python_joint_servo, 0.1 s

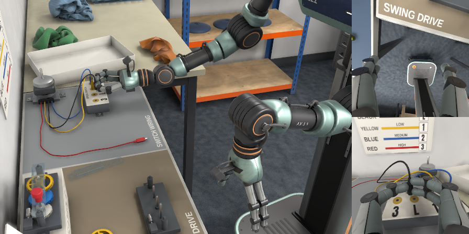R joints 5 20 65 41 18 70, 638 -459 81, 97 -25 -3, -25 -97 1, 4, tips 0 -12 130, 12 8 130, -12 10 131. L joints 18 -8 92 -8 -110 90, 506 189 67, 0 0 -100, 0 -100 0, 126, tips 0 75 145, 12 -74 147, -12 -74 147. Torso joints 767. Base. Camera 932 681 724, -39 -73 -56, -89 46 1
right.servo_j([0.083, 0.343, 1.137, 0.716, 0.310, 1.223])
right.gripper.move(0.004)
right.move_thumb(0.000, -0.012, 0.130)
right.move_index(0.012, 0.008, 0.130)
right.move_middle(-0.012, 0.010, 0.131)
left.servo_j([0.315, -0.143, 1.601, -0.144, -1.916, 1.566])
left.gripper.move(0.126)
left.move_thumb(0.000, 0.075, 0.145)
left.move_index(0.012, -0.074, 0.147)
left.move_middle(-0.012, -0.074, 0.147)
torso.move(0.767)
base.move(0.000, 0.000, 0.000)

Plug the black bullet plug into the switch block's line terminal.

right.servo_j([0.131, 0.313, 1.045, 0.736, 0.413, 1.182])
right.gripper.move(0.000)
right.move_thumb(0.000, 0.003, 0.119)
right.move_index(0.012, -0.002, 0.124)
right.move_middle(-0.012, -0.003, 0.123)
left.servo_j([0.314, -0.143, 1.603, -0.145, -1.916, 1.566])
